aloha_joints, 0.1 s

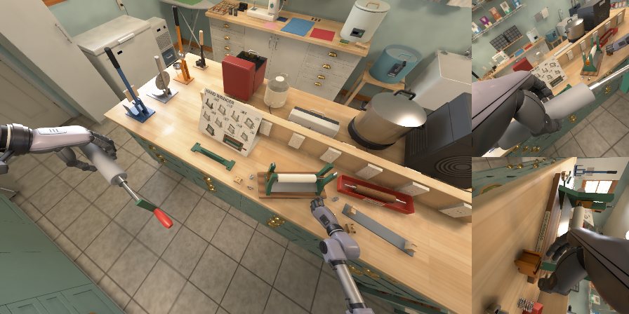R joints -23 24 94 32 -8 -77, 407 -445 67, 64 -52 -57, 63 77 0, 47, tips 15 16 124, 23 77 126, 5 78 126, -14 78 121, -35 78 109. L joints 26 74 119 100 -84 -2, 441 380 508, -9 -11 -99, -76 64 0, 38, tips 15 -19 125, 23 -73 126, 5 -73 126, -13 -73 122, -33 -71 109. Torso joints 796. Base. Head 0 60. Camera 226 0 902, 50 0 -87, 0 -100 0
[0.451, 1.283, 2.085, 1.751, -1.465, -0.032, 0.40, 0.015, -0.019, 0.125, 0.023, -0.073, 0.126, 0.005, -0.073, 0.126, -0.013, -0.073, 0.122, -0.033, -0.071, 0.109, -0.408, 0.426, 1.646, 0.567, -0.134, -1.338, 0.49, 0.015, 0.016, 0.124, 0.023, 0.077, 0.126, 0.005, 0.078, 0.126, -0.014, 0.078, 0.121, -0.035, 0.078, 0.109, 0.796, 0.000, 0.000, 0.000, 0.000, 1.048]

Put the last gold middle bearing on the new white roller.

[0.460, 1.279, 2.082, 1.752, -1.474, -0.030, 0.24, 0.017, -0.042, 0.120, 0.024, -0.060, 0.124, 0.005, -0.065, 0.124, -0.015, -0.070, 0.121, -0.034, -0.070, 0.109, -0.377, 0.419, 1.591, 0.782, -0.122, -1.565, 0.49, 0.015, 0.015, 0.124, 0.024, 0.077, 0.126, 0.005, 0.078, 0.126, -0.013, 0.078, 0.122, -0.035, 0.078, 0.109, 0.796, 0.000, 0.000, 0.000, -0.001, 1.048]
